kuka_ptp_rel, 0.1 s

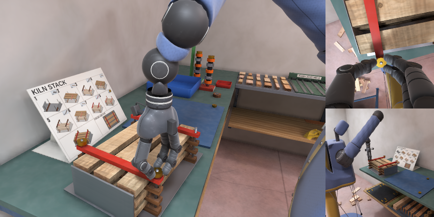R joints 133 -8 -110 115 -47 28 -49, 472 258 1012, 0 0 -100, -9 -100 0, 16, tips 0 -19 175, 15 19 177, -15 20 177. Torso joints 623. Base. Camera 193 617 1372, 55 -74 -39, -79 -61 5

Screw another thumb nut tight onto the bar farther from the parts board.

PTP_REL {A1 -1.26, A2 0.44, A3 1.08, A4 -0.08, A5 -1.84, A6 -0.43, A7 10.35}
GRIP(1.2)
